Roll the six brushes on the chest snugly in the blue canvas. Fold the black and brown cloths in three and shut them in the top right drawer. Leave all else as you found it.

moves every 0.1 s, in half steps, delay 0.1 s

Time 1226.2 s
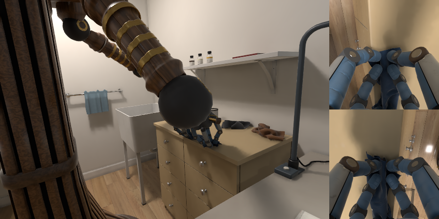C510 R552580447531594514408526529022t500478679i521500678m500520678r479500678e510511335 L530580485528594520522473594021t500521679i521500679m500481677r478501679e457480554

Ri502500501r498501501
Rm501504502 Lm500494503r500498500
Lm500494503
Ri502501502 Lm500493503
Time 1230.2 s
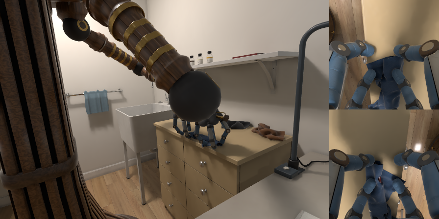C510 R556580446520598509405517527058t500462679i538500679m500539679r462500679e516509339 L531580489518597514524482595058t500538679i538500679m500461679r462500679e457477556

R498484499 L498484501
R498474501m501503501 L498474499m501498501r499500500e505484506
R497468497504498501500m499497499 L496470501497500497500m499504499r502498499e499482512
R499470489511496505500m499495498 L490470505492502493500m498505498r503498498
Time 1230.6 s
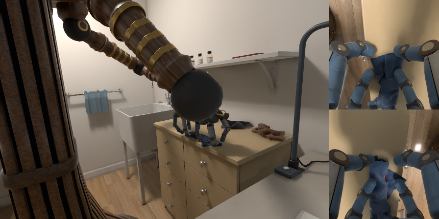C510 R556576446521597509405518527062t500462679i538500678m501544681r462500679e516508338 L531576489518597514524482595062t500538679i538500679m502456681r458502681e457474558

R503474482517496507500m499495498 L484474512486504490500
R503478474519496508500e470496454 L478478519483506487500
R504480466519496508500e465494448 L472482525483506487500r501500500
R506484458519496508500e464490444 L466486530482504489500
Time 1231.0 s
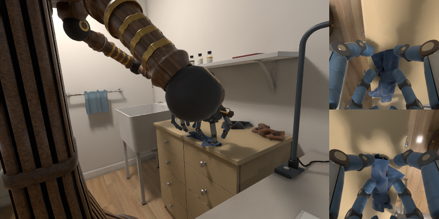C510 R557571442515597521404509526058t500462679i538500678m500539679r462500679e510507327 L528570492527596503526489596058t500538679i538500679m500461679r461500679e444473568

R509490455517496507500e466488446 L466490530484504489500
R507494460513496504500 L471494527488504492500
R506498473510496503500 L480498519491504495500
R502500486 L489500509
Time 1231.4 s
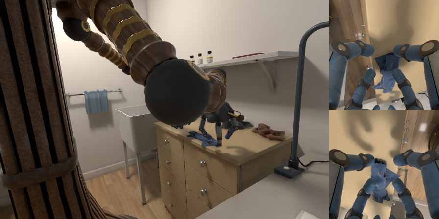C510 R559569433510594533403503523057t500462679i538500678m500539679r462500679e503504317 L522569497534594492529498596058t500538679i538500679m500461679r462500679e429473576

hold
hold
hold
R494500505496502499500 L497502497502498501500
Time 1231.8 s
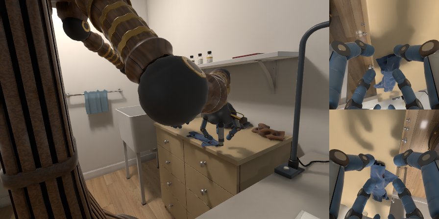C510 R559569432510594534403502523057t500462679i538500678m500539679r462500679e503504316 L522569498534594491529498596058t500538679i538500679m500461679r462500679e429473576

R491504510494502498500 L496506493505498504500
R485508514490502497500 L498512487508498507500
R485512516487504496500 L499516483510496509500
R482514520485504494500 L497518480512496510500
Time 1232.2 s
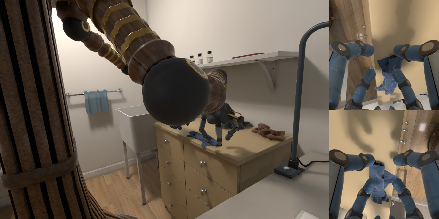C510 R557571435512596527403505525057t500462679i538500678m500539679r462500679e506505320 L521571496529596497527495596058t500538679i538500679m500461679r462500679e435474573

R481512522485504494500 L495518480514496510500
R481512522485504494500 L495518480514496510500
R482512520483504495500 L495516480512496510500
R482512520485504495500 L495516480512496510500
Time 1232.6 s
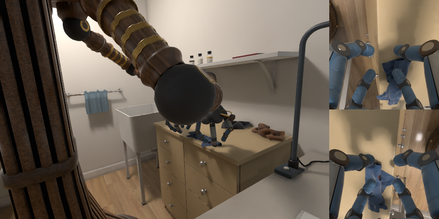C510 R554574438517597517404512526057t500462679i538500678m500539679r462500679e510507328 L521575492523597506525488596058t500538679i538500679m500461679r462500679e445476566

R482510520487502494500 L497516480512498510500
R485510514489502495500 L496514484510498507500
R489506509490502497500 L497508489507498504500
R494504507 L497506495
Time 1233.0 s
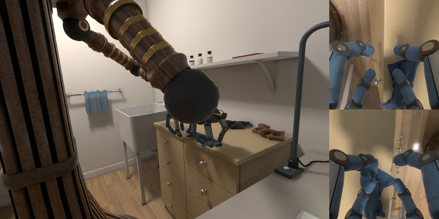C510 R551576442520598507405518527057t500462679i538500678m500539679r462500679e513509335 L520579488516598514524482595058t500538679i538500679m500461679r462500679e452478559

R497506503 L498506499
R498508501 L498508501
R496508501 L498510501
R498510499 L498510499
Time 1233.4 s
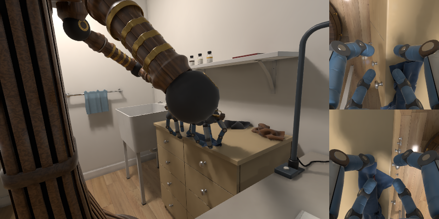C510 R551578442520598506405518527057t500462679i538500678m500539679r462500679e513509336 L520580488516598515524482595058t500538679i538500679m500461679r462500679e452479559

R498510499e494508505 L498510499
R498508499 L498508501
R498506499 L498506501
hold
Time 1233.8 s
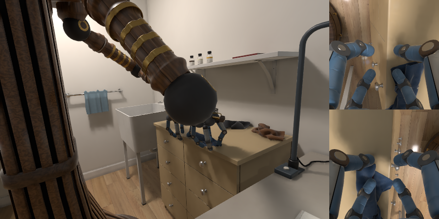C510 R551580442520598506405518527057t500462679i538500678m500539679r462500679e512510336 L520582488516598514524482595058t500538679i538500679m500461679r462500679e452480558

R498500501 L496504501
hold
hold
hold
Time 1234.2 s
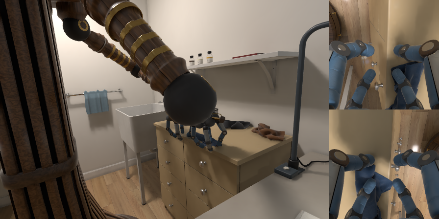C510 R551581442520598506405518527057t500462679i538500678m500539679r462500679e512510336 L520582488517598514524482595058t500538679i538500679m500461679r462501679e452480558

Lr499499501
R498500499 L496504501501500502500
R498502499 L495502503
Rr500500501 L494502505r499498501
R498500501 L493504508
L491504510
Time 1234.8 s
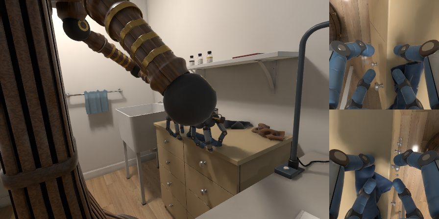C510 R551581442520598506405518527057t500462679i538500678m500539679r462500679e512510336 L520582488516598515524482595058t500538679i538500679m500461679r461499679e452480559

L491504510
L491504510r501501500
Rr498500501 L491504510r502502500
L491504510
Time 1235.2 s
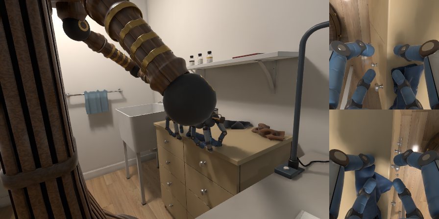C510 R551581442520598506405518527057t500462679i538500678m500539679r463500679e512511336 L519582490517598514524482595058t500538679i538500679m500461679r460498679e450479560

Rr498500500 L491504510r503503500
L490504512
Rr498500500 L492504512r504503499
L492504512
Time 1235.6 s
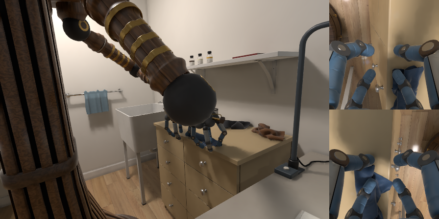C510 R551581442520598506405518527057t500462679i538500678m500539679r461500679e512511336 L518582491517598514524482595058t500538679i538500679m500461679r460499679e449479561

L491504510r504503499
hold
hold
Rr501500500 Lr503501500
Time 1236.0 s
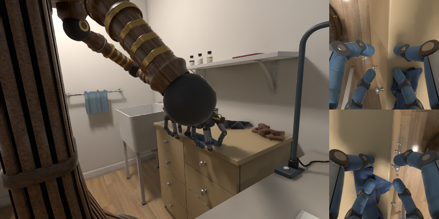C510 R551581442520598506405518527057t500462679i538500678m500539679r460500679e512511336 L517582493516598514524482595058t500538679i538500679m500461679r462501679e448479562

hold
hold
Lr502500500
Rr501499500
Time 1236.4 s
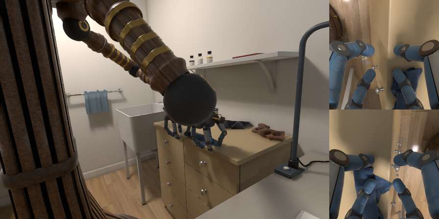C510 R551581442520598506405518527057t500462679i538500678m500539679r461500679e512511336 L517582493516598514524482595058t500538679i538500679m500461679r462501679e448479562

R498498499 L497502503
R496492499 L497496503r502499500
R496484499r501500500 L497488503
R496478499 L498478501498500499500r500499500
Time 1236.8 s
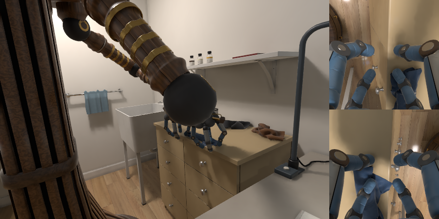C510 R551580442520598506405518527057t500462679i538500678m500539679r462500679e513510336 L517581493516598515524482595058t500538679i538500679m500461679r464500679e448478562

R496474499 L498474501496500499500r498500500
R499474498506500502500 L498472501493502496500r498500500
R502476494509498505500 L501474504490502493500
R507478490511496505500 L504474507488504492500
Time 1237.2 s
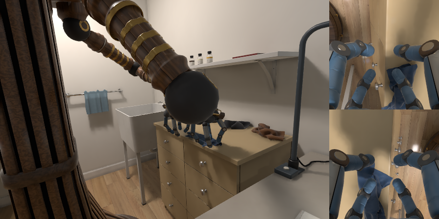C510 R551575441519598509405516527057t500462679i538500678m500539679r462500679e512509333 L517576493518598511525485596058t500538679i538500679m500461679r462500679e444476566

R510480488512496508500 L505476512487504494500
R513482485512498508500 L507480512487502494500
R516484482512498508500 L511482514486502492500
R519488478511498505500 L512486516488504492500
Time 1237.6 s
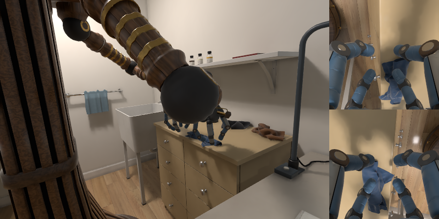C510 R553571439514597518404509526057t500462679i538500678m500539679r462500679e510507327 L519572495523597501526493596058t500538679i538500679m500461679r462500679e437474571

R519492478509498505500 L510488515490502493500
R515496484509498505500e489498486 L509492513491502495500
R512498489507498504500e490500491 L507496510493502496500
R506498493
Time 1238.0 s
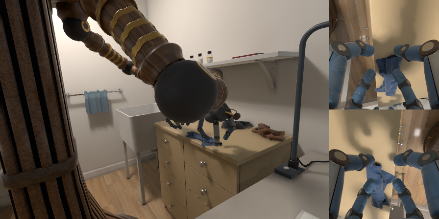C510 R558570435509596525403503525057t500462679i538500678m500539679r462500679e508505322 L523570498528596493528499596058t500538679i538500679m500461679r462500679e432473574

L499498504
L498498501
hold
R496500501
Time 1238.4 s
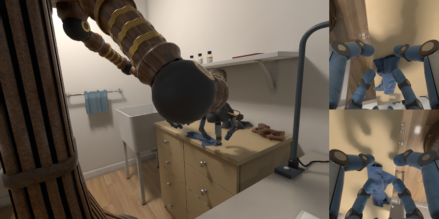C510 R558570435509596525403503525057t500462679i538500678m500539679r462500679e508505322 L523570499528596492528499596058t500538679i538500679m500461679r462500679e432473574

R489504503497500497500 L496504493504498501500
R483508508495502494500 L494508486508498502500
R474512511492502493500 L493514481511498505500
R468516516490502493500 L492518477513496506500
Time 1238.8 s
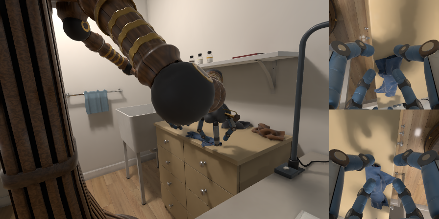C510 R555572436512597522403506525057t500462679i538500678m500539679r462500679e508506324 L522572496526596497527495596058t500538679i538500679m500461679r462500679e436474572

R466520517488504490500 L491520472515496506500
R464520516488504490500 L489520472517496505500
R464520516488504490500 L489520474517496505500
R466520515488504490500 L491520474515498506500
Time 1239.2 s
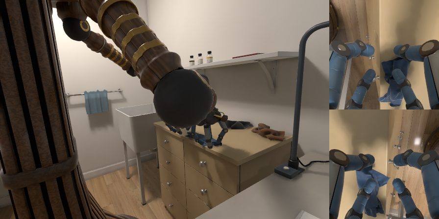C510 R548576439519597513405515527057t500462679i538500678m500539679r462500679e508509329 L520576491522597509524485596058t500538679i538500679m500461679r462500679e445478564

R471516514490502493500 L492516479513498506500
R478510510493500496500 L494512486510498503500
R488510505497500497500e496510513 L496510493
R495510503 L497510497502500501500e510500493
